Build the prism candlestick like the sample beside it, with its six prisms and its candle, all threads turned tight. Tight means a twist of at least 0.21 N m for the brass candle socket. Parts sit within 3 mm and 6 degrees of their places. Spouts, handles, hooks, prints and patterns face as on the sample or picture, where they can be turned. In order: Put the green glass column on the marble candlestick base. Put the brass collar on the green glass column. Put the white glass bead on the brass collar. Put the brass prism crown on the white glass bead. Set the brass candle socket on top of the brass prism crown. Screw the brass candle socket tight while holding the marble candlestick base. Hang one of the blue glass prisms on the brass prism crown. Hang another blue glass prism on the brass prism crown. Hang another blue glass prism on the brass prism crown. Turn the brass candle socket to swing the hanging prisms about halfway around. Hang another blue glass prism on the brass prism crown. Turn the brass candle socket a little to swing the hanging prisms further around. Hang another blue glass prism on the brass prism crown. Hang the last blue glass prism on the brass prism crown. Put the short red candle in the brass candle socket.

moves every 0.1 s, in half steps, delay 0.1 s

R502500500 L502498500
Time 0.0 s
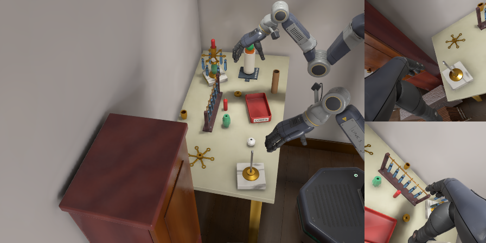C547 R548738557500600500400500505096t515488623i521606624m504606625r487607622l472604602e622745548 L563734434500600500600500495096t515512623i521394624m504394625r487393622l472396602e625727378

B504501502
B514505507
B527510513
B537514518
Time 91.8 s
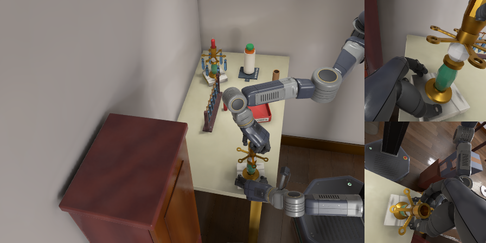C547 R538753448481598509588521458038t515520624i524573625m507573625r490540566l479539559e596699464 L537794440500564577599509493073t521496625i524408626m509408625r490460565l479460558e639766383

R502500502t501512498i499495499m500495499r500501499l500500499
Rt500499500i500497500m500498500r500501500l500500501
Rt501512497i499495499m500495498l501500500
Rt503528490i498486496m499487495r500500498l500501498
Rt505542481i497480493m499481492r500500497l501500497
Rt505542480i497480492m499481491r500500497l501500497
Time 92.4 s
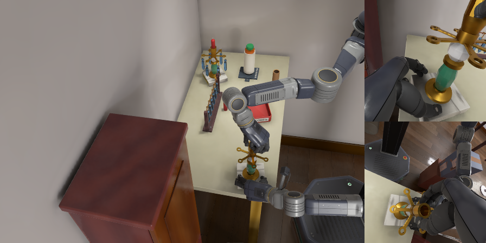C547 R538753448481598509588521457026t515526624i524566625m507567625r490541566l479539559e596699464 L537794439500564577599509493073t521496625i524408626m509408625r490460565l479460558e639766383

R502498500500504500500i497479492m499480491r500500497l501501498
R502498500500526500500r500500497l500500498
R500498498500550500500t505540481i498480493m499481492r500500497l500500498e515492485
R500498498500574502500t504539482i498481493r500500497l500500498
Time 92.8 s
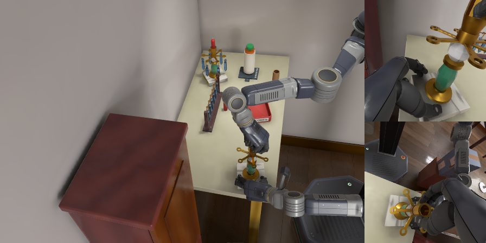C547 R538753448483598510584520450024t515527624i523565625m506567624r490541561l479540555e596699464 L537794440500564577599509493073t521496625i524408626m509408625r490460565l479460558e639766384

R498498498500594502500t504537484i498482494m500482493l500501498
R498498498500600500500t504536484i497483494m500483493r500501497l500501498e541492468
R498500500502600500500t504535485i497484494l500501498
R498500500502600500500t504533487i498484495m499484494e550496467
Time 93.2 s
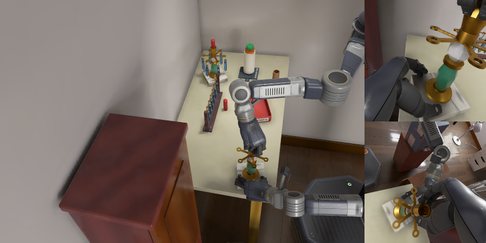C547 R538753448493598519535520409024t515527624i524565625m506567625r490541558l479541553e603697458 L537794439500564577599509493073t521496625i524408626m509408625r490460565l479460558e639766383

R496498502502600502500i498485495r499501499l500501499
R496498502502600502500t503532487m500485494e555500471
R498500504502602500500t503531488r500502499
R498498504502602500500
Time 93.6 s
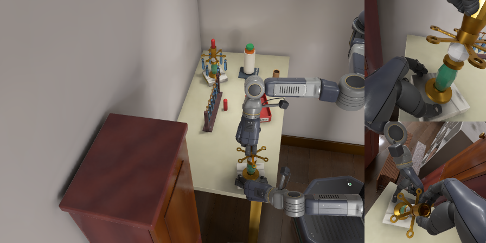C547 R538753448508598519462521410024t515527624i524565625m505567625r490542556l478542551e615697450 L537794439500564577599509493073t521496625i524408626m509408625r490460565l479460558e639765383

R497498506502600500500e548514481
R497498506502600500500
R499498506500600500500
R499498506500602500500e525526494
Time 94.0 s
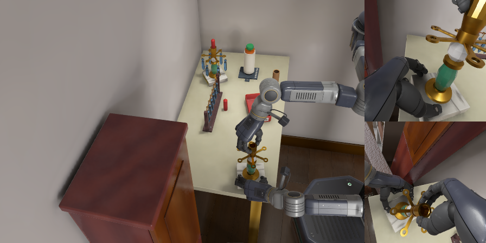C547 R537753448519598508409521463024t514527624i524565625m506567625r490543556l478542551e626701446 L537794439500564577599509493073t521496625i524408626m509408625r490460565l479460558e639766383

R501498506500602498500
R501498506500602498500
R503498506500602498500e483512506
R503498506500602500500
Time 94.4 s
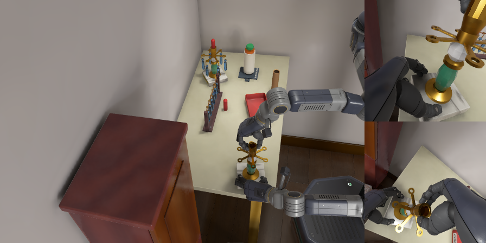C547 R537753448519598492409521537024t513527624i524565625m506567625r490543556l478542551e629707445 L537794440500564577599509493073t521496625i524408626m509408625r490460565l479460558e639766383

R505498507498602500500t506531488
R505498507498602498500e446486519
R505498507498598498500
R508498505498584498500t510531488m499483493
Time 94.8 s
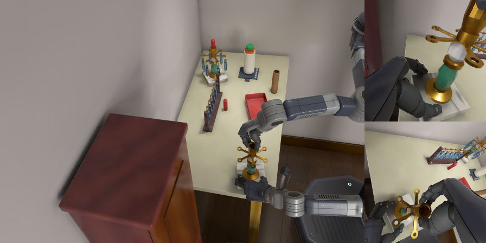C547 R537753448507598481461520590024t511528624i524565625m506568625r490543556l478542551e622707448 L537794440500564577599509493073t521496625i524408626m509408625r490460565l479460558e639765384

R508498505498566498500
R508498503496550498500e466476517
R508498503496536498500t514530488e475482514
hold
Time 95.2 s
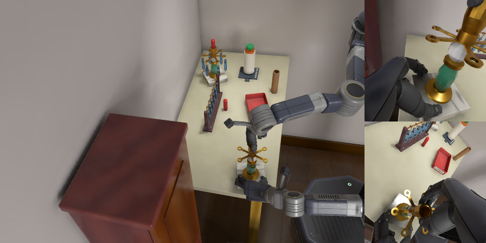C547 R537753448497598481510520598023t508528623i524563625m507568625r490543556l478542551e612703452 L537794440500563577599509493073t521496625i524408626m509409625r490460565l479460558e639766383

R506496503496506498500t516530489i497488496
hold
hold
Rt512522494i498491497m499488496
